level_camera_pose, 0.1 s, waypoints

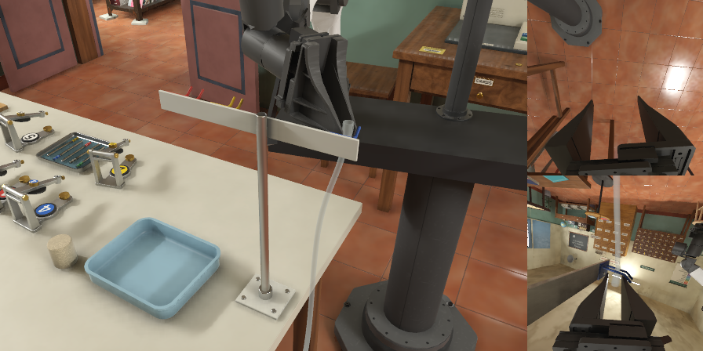R 95 304 537, 61 13 -79, 78 11 62, 22. L 624 557 581, 2 100 2, 95 -1 -32, 75. Camera 1437, -1 57 82, 100 2 0
R524576384561513421578511562022 L656639395502600502595499468075

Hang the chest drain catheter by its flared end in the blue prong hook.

R524576385561513421578511562023
